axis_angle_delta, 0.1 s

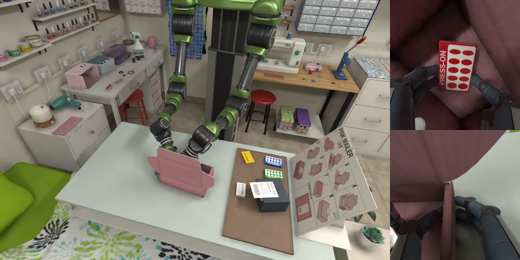R 742 2 332, 71 10 -70, 13 -99 0, 6, tips 0 -16 144, 12 7 147, -12 7 145. L 689 116 333, 0 0 -100, 79 -62 0, 50, tips 0 34 145, 12 -34 146, -12 -33 146. Base. Camera 1283 421 1156, -70 -33 -63, -43 90 2

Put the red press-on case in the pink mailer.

right position: 0.0 0.0 -0.2; rotation: -0.28 0.89 0.37 0.2; gripper: 0.0; thumb: 0.0 0.4 -0.1; index: 0.0 -0.7 -0.3; middle: 0.0 -0.1 0.0
left position: 0.0 0.0 -0.3; gripper: 3.6; thumb: 0.0 -0.8 -0.1; index: 0.0 0.8 -0.1; middle: 0.0 0.8 -0.1
base: 0.0 0.0 0.0
